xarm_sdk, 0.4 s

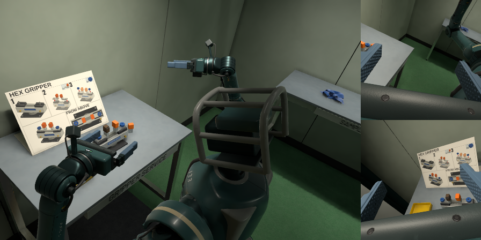R 437 -236 511, 88 44 -18, 37 -88 -31, 110. L 320 174 435, 22 -96 -15, -96 -24 11, 110. Base. Camera -82 546 916, 40 -71 -58, -80 -58 16
right.set_servo_cartesian([437.0, -235.6, 511.4, -119.8, -69.2, -35.5])
right.set_gripper_position(850)
left.set_servo_cartesian([320.4, 174.3, 434.6, 144.5, -79.2, -41.1])
left.set_gripper_position(850)
base.move(0.0, 0.0, 0.0)

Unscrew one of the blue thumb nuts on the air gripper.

right.set_servo_cartesian([438.3, -235.7, 511.1, -119.9, -69.2, -35.4])
left.set_servo_cartesian([321.5, 174.1, 434.5, 144.2, -79.2, -40.8])
base.move(107.1, -12.0, 0.3)
